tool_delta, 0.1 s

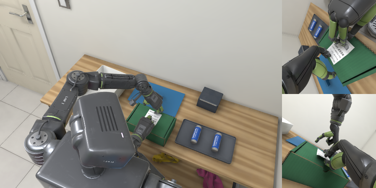R 52 1008 698, 33 71 62, 36 -70 61, 8, tips 16 31 124, 23 52 126, 7 57 125, -10 42 58, -22 41 53. L 75 1006 795, -11 92 38, -85 -29 45, 60, tips 15 -8 124, 24 -82 125, 6 -85 125, -10 -40 66, -21 -39 59. Base. Camera 1114, 1 75 66, 100 -2 0

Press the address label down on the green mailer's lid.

R500500500500500500518t499491499i501512500m500506500r500500503l500499503 L502500507498500500506t500499500i501488500m501501500r500500499l500500500 B500500500
